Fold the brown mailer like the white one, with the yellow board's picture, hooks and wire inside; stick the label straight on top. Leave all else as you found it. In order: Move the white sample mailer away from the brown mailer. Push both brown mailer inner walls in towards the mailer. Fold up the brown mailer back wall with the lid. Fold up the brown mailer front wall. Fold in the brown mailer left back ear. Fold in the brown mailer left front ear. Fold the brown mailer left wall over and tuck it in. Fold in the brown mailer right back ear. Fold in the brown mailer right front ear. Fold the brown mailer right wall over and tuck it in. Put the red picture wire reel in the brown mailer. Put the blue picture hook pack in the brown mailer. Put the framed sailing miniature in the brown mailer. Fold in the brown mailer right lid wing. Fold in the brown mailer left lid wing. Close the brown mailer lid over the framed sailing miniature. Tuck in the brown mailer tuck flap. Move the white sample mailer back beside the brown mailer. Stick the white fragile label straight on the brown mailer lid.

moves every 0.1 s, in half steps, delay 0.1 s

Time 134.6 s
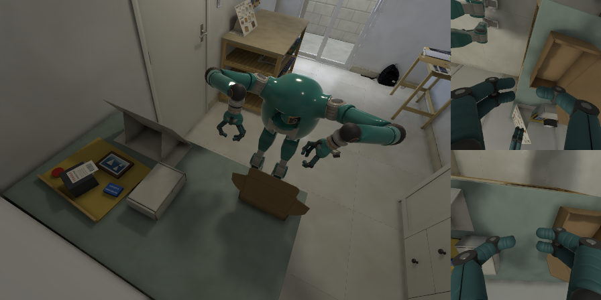C549 R516684427495599485595500470029t500476629i512523631m488523631e493648502 L598684399461591517471505404030t500524629i512477631m488477631e690652412

R500460500e510458506 L500460500e498460509
R500456500499500502500e513456506 L500458500e499458510
R500462500e513460506 L500462500e498464512
R500466500e513462506 L502466501e495470512
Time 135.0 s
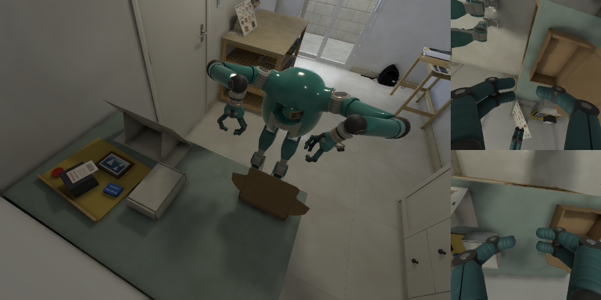C549 R516674427495599485595500470029t500476629i512523631m488523631e495638503 L598674400461591516471505404030t500524629i512477631m488477631e689643414

R500466500e518460507 L500466500e495466515
R500468500501500498500e522460508 L500468497e493464518
R498482499e526468506 L500480497503500500500e490470518
R497498495503500500500e523482501 L498496496504500498500e488486514
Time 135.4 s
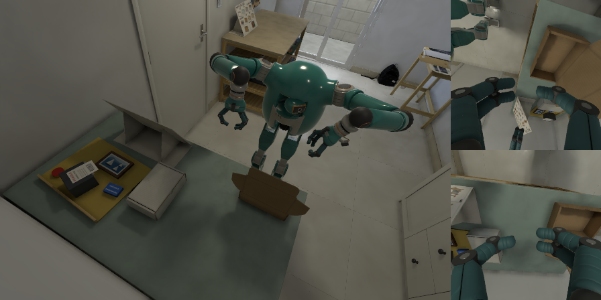C549 R516667427495599485595500470029t500476629i512523631m488523631e499630505 L599666400461591516471505404030t500524629i512477631m488477631e688635417

R497512495504500498500 L497512495e489504504
R497518497
L500500497500498500500
R502488501
